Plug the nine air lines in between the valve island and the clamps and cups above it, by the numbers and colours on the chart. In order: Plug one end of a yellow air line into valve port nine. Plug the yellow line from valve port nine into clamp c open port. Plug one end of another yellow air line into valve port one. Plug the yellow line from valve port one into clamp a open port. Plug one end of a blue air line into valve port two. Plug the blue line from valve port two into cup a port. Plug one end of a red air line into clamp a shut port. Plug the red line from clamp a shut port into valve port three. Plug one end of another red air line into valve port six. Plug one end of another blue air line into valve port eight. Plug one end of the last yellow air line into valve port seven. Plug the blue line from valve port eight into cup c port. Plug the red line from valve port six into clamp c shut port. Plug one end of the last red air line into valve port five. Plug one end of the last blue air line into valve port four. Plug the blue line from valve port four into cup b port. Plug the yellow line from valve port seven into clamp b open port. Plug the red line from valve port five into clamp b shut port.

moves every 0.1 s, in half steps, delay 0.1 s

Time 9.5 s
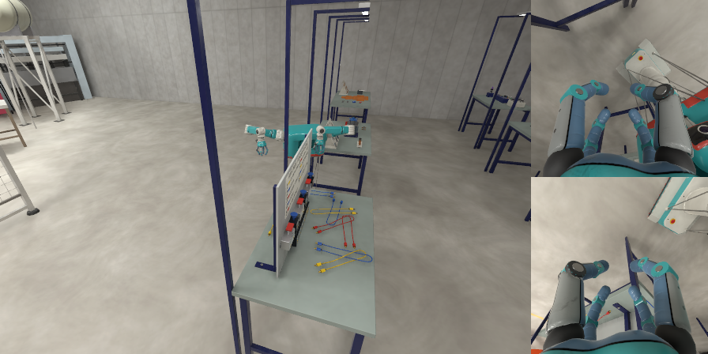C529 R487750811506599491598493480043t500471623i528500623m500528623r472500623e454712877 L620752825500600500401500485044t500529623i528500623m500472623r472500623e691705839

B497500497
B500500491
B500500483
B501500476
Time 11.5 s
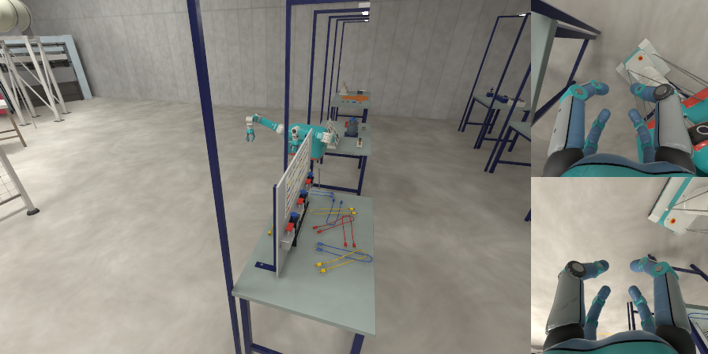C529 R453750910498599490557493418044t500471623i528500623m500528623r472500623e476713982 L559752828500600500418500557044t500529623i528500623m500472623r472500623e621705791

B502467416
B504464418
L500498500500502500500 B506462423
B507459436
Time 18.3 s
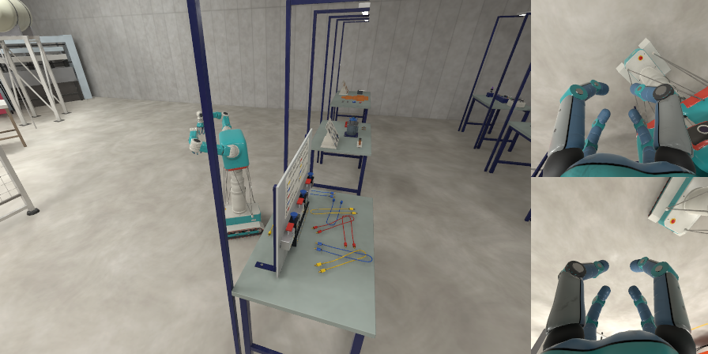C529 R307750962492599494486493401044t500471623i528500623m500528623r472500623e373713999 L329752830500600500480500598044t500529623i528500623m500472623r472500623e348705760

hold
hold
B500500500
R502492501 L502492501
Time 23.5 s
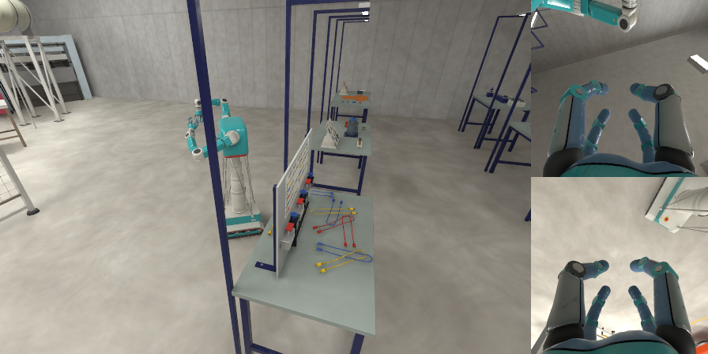C529 R306716962492599494486493401044t500471623i528500623m500528623r472500623e375674997 L321681859495454589432566531044t500529623i529500623m500471623r471500623e355723748

L427584514470486392500
L438596502472480393500
L449604490473474396500e498470495
L462608478475470400500e497460492
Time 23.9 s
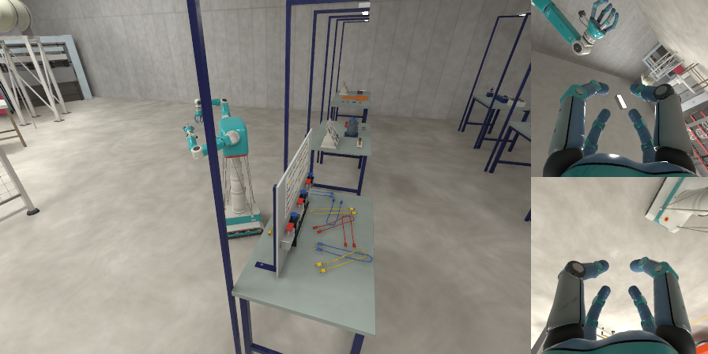C529 R306716962492599494486493401044t500471623i528500623m500528623r472500623e375674997 L305702861462493592500600507044t500529623i529500623m500471623r471500623e355717747

L475608465477464405500e498464495
L491610452476458407500e500470496
L503602441474456415500e500470496
L515596431475452422500e501468494
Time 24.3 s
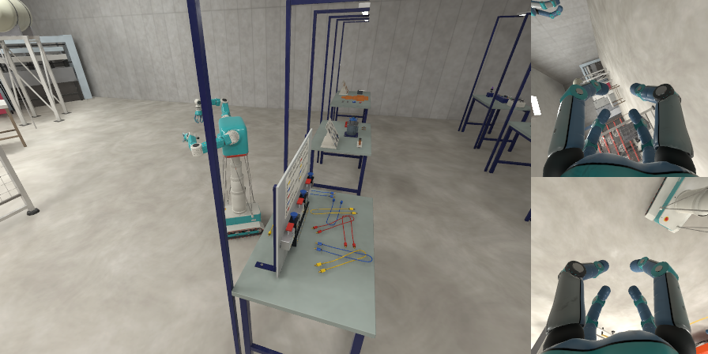C529 R306716962492599494486493401044t500471623i528500623m500528623r472500623e375674997 L300727852450542576565576500044t500529623i529500623m500471623r471500623e355710745

L525586425474450428500e502466492
L533572423473448434500
L540560422472448441500
L546548420470450449500
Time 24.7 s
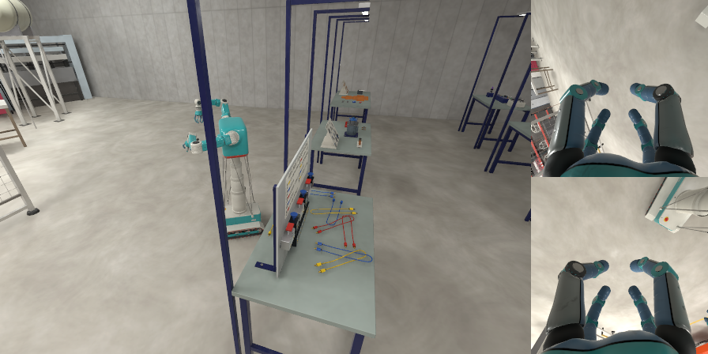C529 R306716962492599494486493401044t500471623i528500623m500528623r472500623e375675997 L306746835459578546591536520044t500529623i529500623m500471623r471500623e355704743

L547540421469452455500
L547530425471454460500
L547520430471458465500
L546510433472462472500
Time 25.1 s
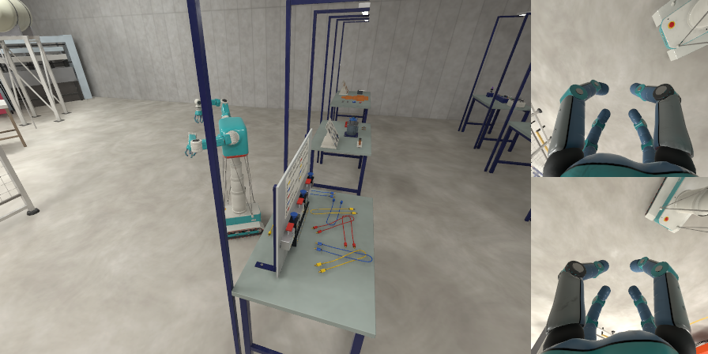C529 R306716962492599494486493401044t500471623i528500623m500528623r472500623e375675997 L316755818476596515587514547044t500529623i529500623m500471623r471500623e356699743

L542504441473466477500
L538500448476470481500
L533496454478474482500
L528494463480478485500
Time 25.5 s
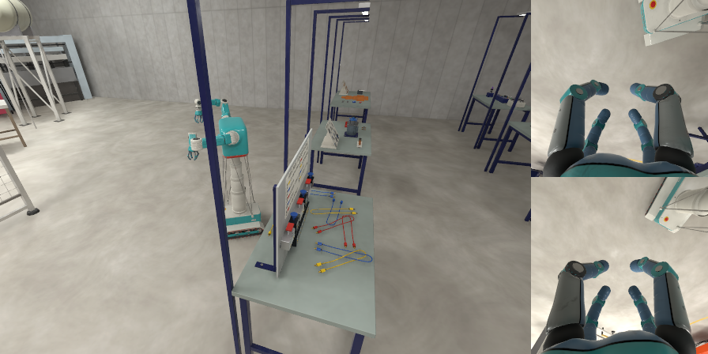C529 R306716962492599494486493401044t500471623i528500623m500528623r472500623e375675997 L325756804491599492576511564044t500529623i529500623m500471623r471500623e357696742

L524494472485482490500
L518494478488488494500
L512494486491492495500
L505496494
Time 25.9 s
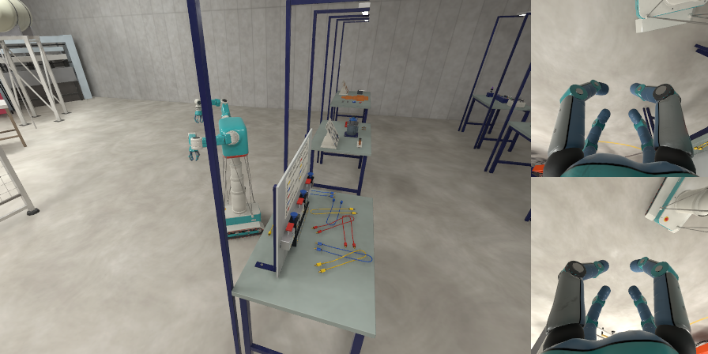C529 R306716962492599494486493401044t500471623i528500623m500528623r472500623e375675997 L329755798500598481569514571044t500529623i529500623m500471623r471500623e357694742

L503498499
hold
hold
hold
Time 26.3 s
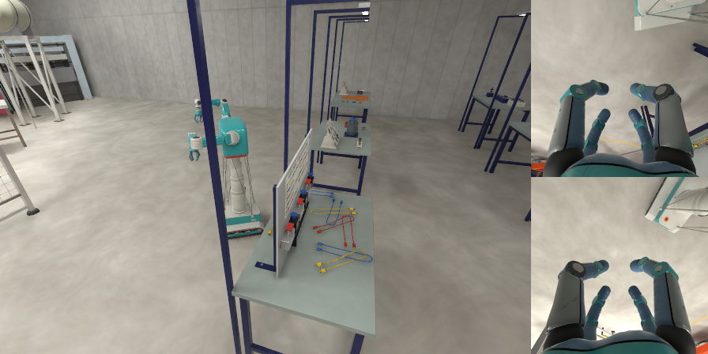C529 R306716962492599494486493401044t500471623i528500623m500528623r472500623e375675997 L330755798501598480568514572044t500529623i529500623m500471623r471500623e357693742

R501498498
R501500489496498500500
R500502478491494500500
R500504464484492501500
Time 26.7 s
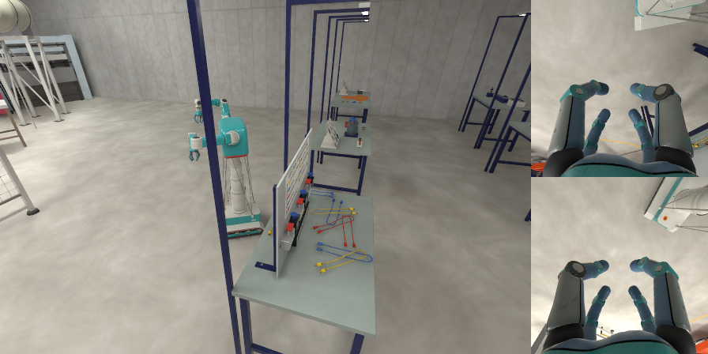C529 R306717960492599491487490401044t500471623i528500623m500528623r472500623e374675997 L330755798501598480568514572044t500529623i529500623m500471623r471500623e357693742

R501506451478490500500
R503506438473488500500
R504504426466488500500
R508500414462488500500
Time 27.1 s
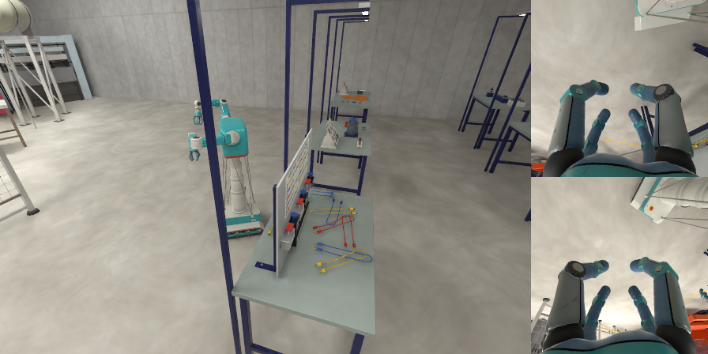C529 R306718948493596474494474404044t500471623i528500623m500528623r472500623e373676997 L329755798501598480568514572044t500529623i529500623m500471623r471500623e357693742

R510494406455488499500
R512486398452488498500
R513478396447492498500e485502499
R512470394442498495500e486500497
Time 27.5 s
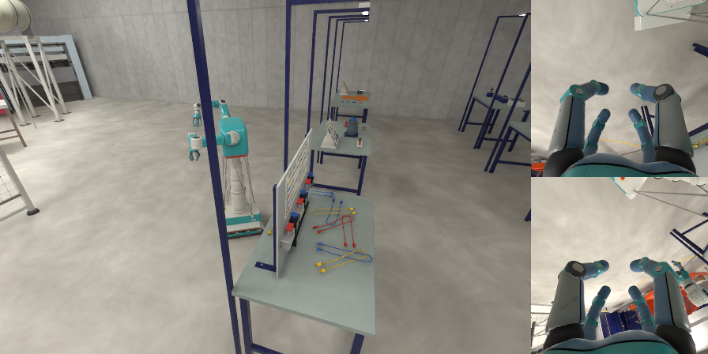C529 R308716927498582443501443418044t500471623i528500623m500528623r472500623e370678997 L329755798501598480568514572044t500529623i529500623m500471623r471500623e357693742

R508462396441504492500e483504498
R503452403439510491500e483510498
R490446414441518488500e482506495
R475446431444528487500
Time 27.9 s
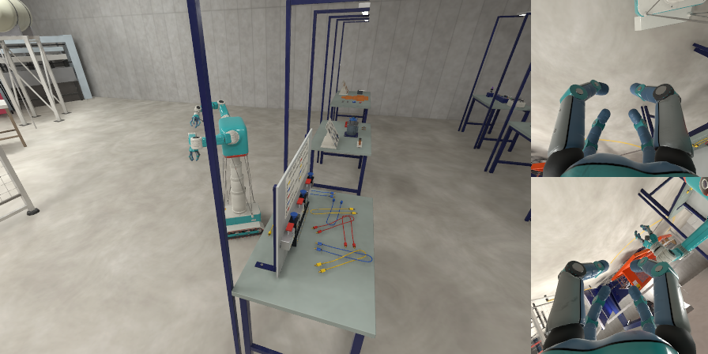C529 R309707904498551414494414449044t500471623i528500623m500528623r472500623e366679997 L329755798501598480568514572044t500529623i529500623m500471623r471500623e357693742

R457448448447538484500
R439460471454548481500
R425472493462554478500
R419490512471558474500
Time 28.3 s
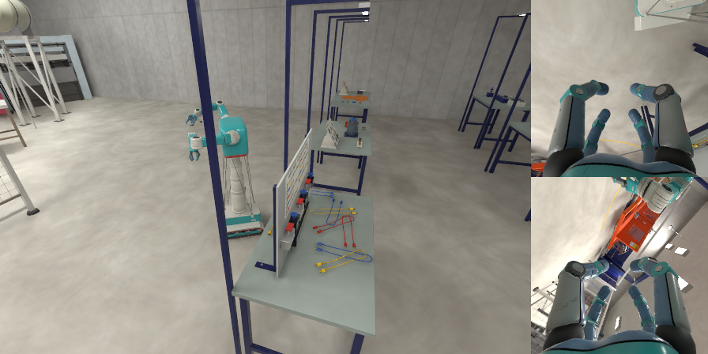C529 R297697895473520406472405488044t500471623i528500623m500528623r472500623e363680996 L329755798501598480568514572044t500529623i529500623m500471623r471500623e357693742

R417510525477562470500
R424530530484562465500
R433550526492556460500e472502488
R443562511496550455500e456514484
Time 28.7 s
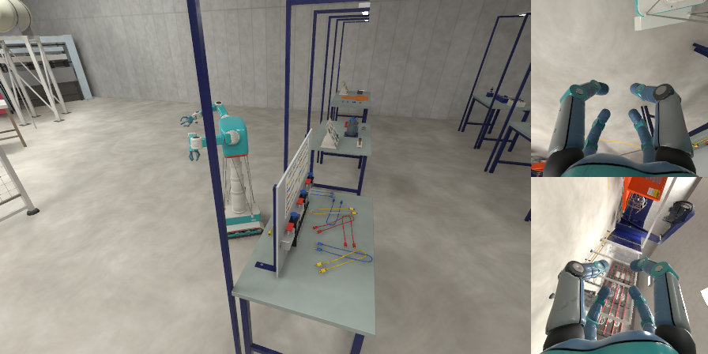C529 R277703901436519426450416522044t500471623i528500623m500528623r472500623e359681995 L330755798501598480568514572044t500529623i529500623m500471623r471500623e357693742

R456580489501544451500e437522474
R471582465502536449500e422524460
R491586448507530447500e416524450
R511588443514524446500e417522439
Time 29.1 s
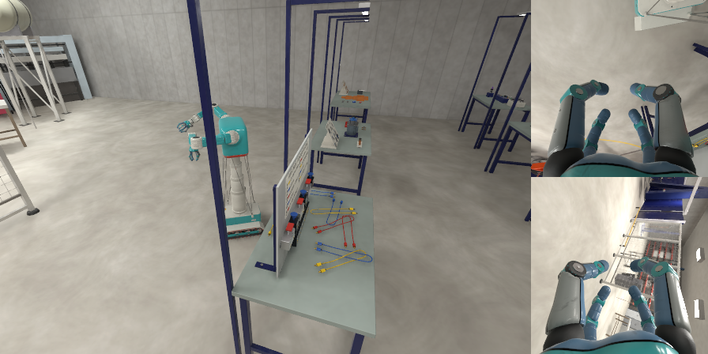C529 R271720897430543443432436536044t500471623i528500623m500528623r472500623e348685990 L329755798501598480568514572044t500529623i529500623m500471623r471500623e357693742

R528584445519520449500e423520436
R544582450525516452500e431518433
R557574455528512454500e437516429
R564564463533508458500e445514431
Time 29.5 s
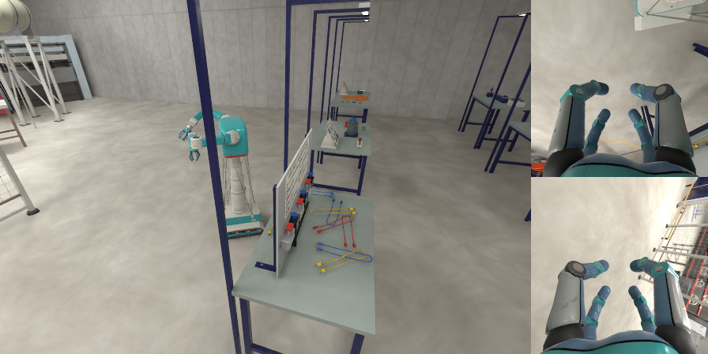C529 R280741885448578464416461537044t500471623i528500623m500528623r472500623e328690973 L329755798501598480568514572044t500529623i529500623m500471623r471500623e357693742

R571552471535504462500e453510431
R574544479536502465500e459510432
R571532485534500468500e466506435
R565522491533498474500e472504441
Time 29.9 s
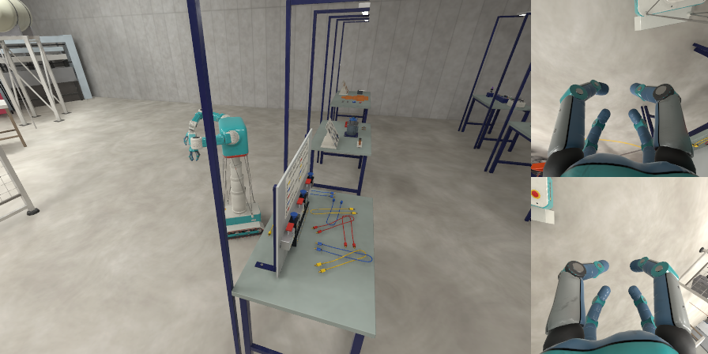C529 R293751881468594485409474531044t500471623i528500623m500528623r472500623e320692962 L329755798501598480568514572044t500529623i529500623m500471623r471500623e357693742

R561516495532496478500e477510445
R553510498528496481500
R545506501525496486500
R538502501522496489500
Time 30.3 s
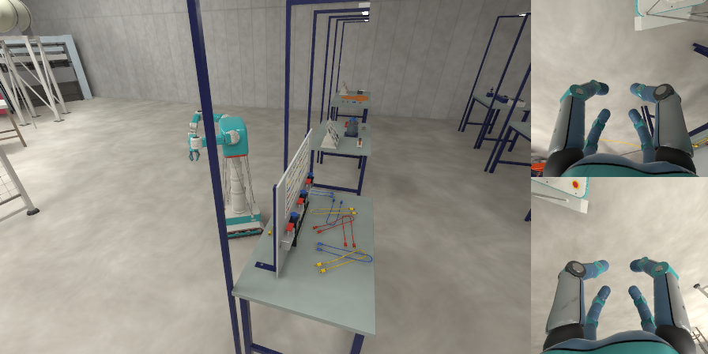C529 R306755880484598505404483524044t500471623i528500623m500528623r472500623e315693950 L329755798501598480568514572044t500529623i529500623m500471623r471500623e357693742

R530498502516496490500
R521498502512496495500e495504484
R512498502506498496500e497510489
hold
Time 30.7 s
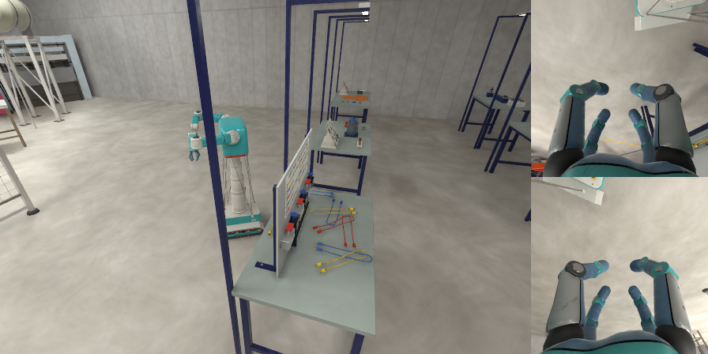C529 R311755881489598516403486519044t500471623i528500623m500528623r472500623e314693944 L329755798501598480568514572044t500529623i529500623m500471623r471500623e357693742

hold
hold
hold
B501500501
B505500507
